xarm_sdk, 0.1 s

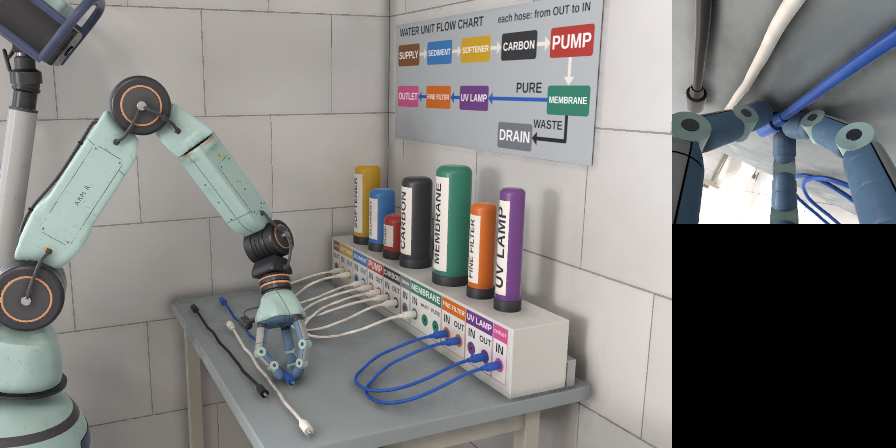R 384 -163 13, -3 -53 -84, 100 4 -6, 10, tips 0 -18 146, 3 6 144, -12 7 147. Base. Camera 4 -1270 523, 39 90 -20, 92 -39 0
arm.set_servo_cartesian([384.4, -163.4, 13.0, -175.6, 32.1, 94.7])
arm.set_gripper_position(60)
arm.move_thumb(0.0, -18.4, 146.0)
arm.move_index(2.9, 5.7, 144.1)
arm.move_middle(-12.3, 7.5, 146.8)
base.move(0.0, 0.0, 0.0)

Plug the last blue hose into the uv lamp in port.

arm.set_servo_cartesian([383.3, -165.3, 6.2, -175.7, 32.1, 94.7])
arm.set_gripper_position(43)
arm.move_thumb(0.0, 5.8, 131.9)
arm.move_index(-18.6, -10.9, 122.6)
arm.move_middle(19.0, -11.1, 121.2)
